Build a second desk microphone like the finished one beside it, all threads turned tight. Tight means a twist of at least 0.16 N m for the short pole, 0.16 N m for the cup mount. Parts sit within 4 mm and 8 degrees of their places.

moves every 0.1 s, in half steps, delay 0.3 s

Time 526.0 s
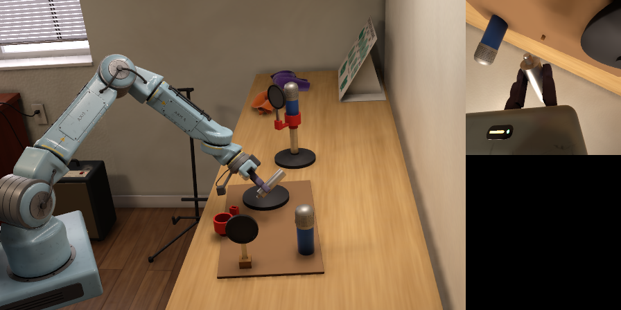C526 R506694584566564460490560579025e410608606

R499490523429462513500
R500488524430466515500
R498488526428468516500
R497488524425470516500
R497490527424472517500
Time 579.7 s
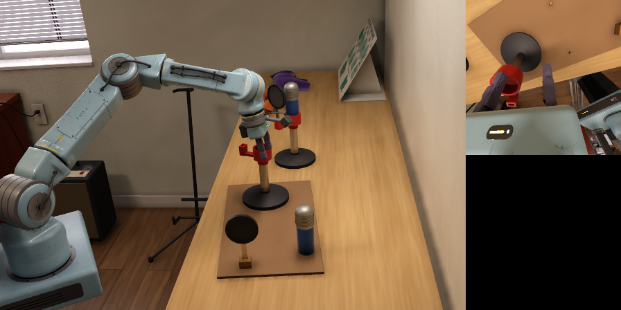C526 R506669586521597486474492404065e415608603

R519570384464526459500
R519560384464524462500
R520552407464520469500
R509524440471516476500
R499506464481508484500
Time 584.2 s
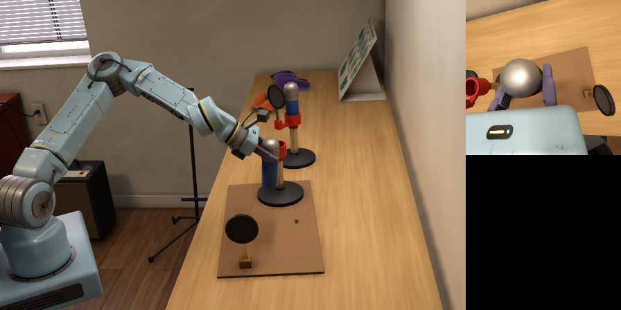C526 R512655561579561497495501400045e407607607

R487474526500484493500
R494488512500492497500
hold
hold
hold
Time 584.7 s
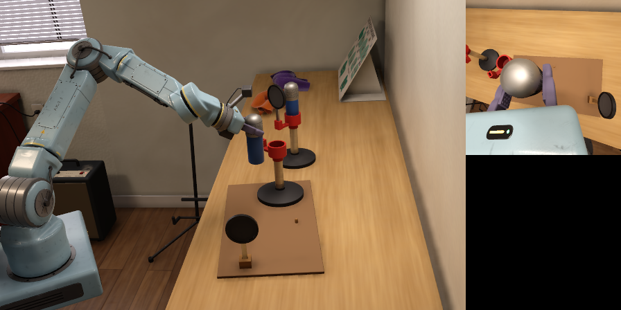C526 R505644573582555518521500402045e396596605

R506500513
R512500528
R521502551
R528502568
R534504579e502534523
R535504585e506538523
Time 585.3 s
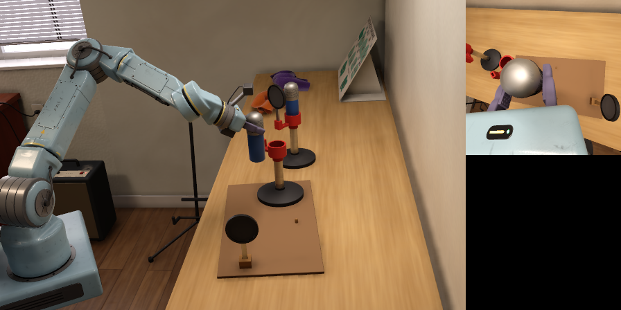C526 R506644576581555518522500402045e396596606

R535504585e508536519
R534502579e510532515
R528502564
R519506545
R509510523
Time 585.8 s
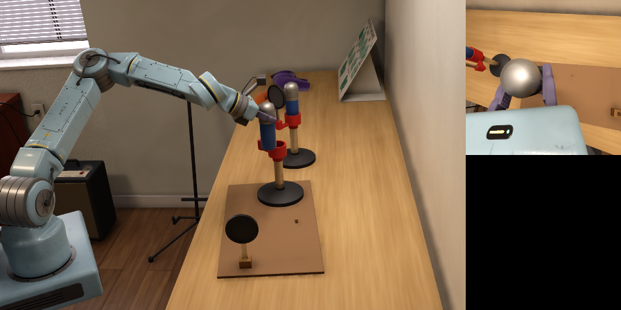C526 R516646597581555518522500402045e397605612

R503516508
R500518500
R499514498
R497508500
hold
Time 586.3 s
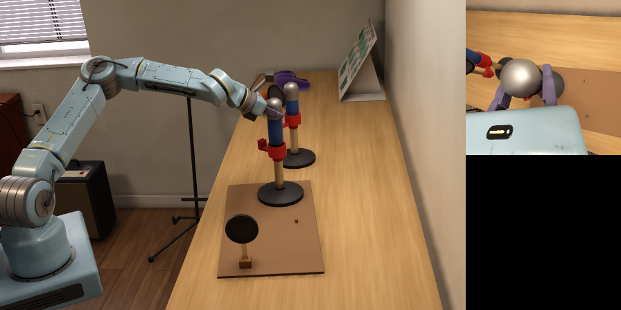C526 R520648608582555518522500402045e399611614

hold
hold
R500504500
R500510500
R500518500
R497522500
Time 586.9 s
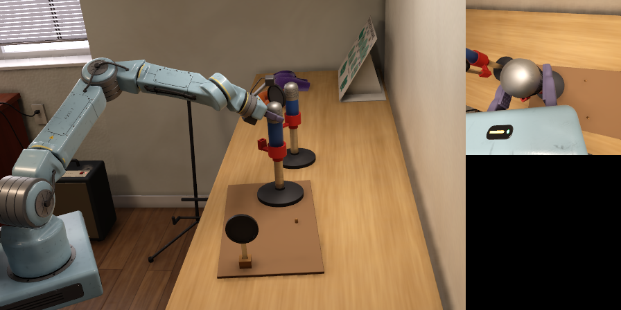C526 R520651607582555518522500402045e399612614

R498520501
R498512501
R500506500
hold
hold
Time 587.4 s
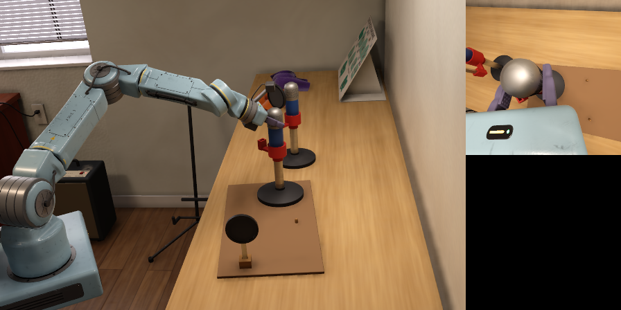C526 R520655608582555518522499402045e400615616

R499500498500500500521
R500500497
R501500494
R498500494
R487492492
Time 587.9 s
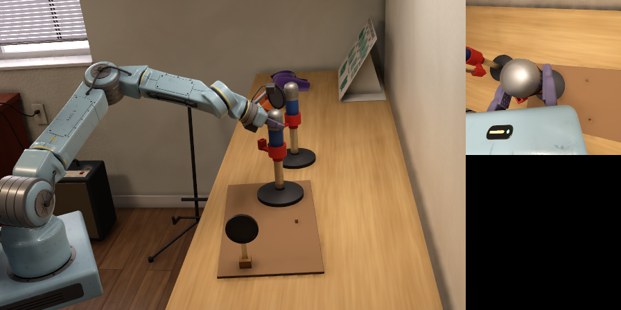C526 R520656607582555518522500402048e400615616

R473482492
R455468488e460470502
R443462481500500500486e448460500
R440470467500502503500e449458494
R444488449501504504475e463466492
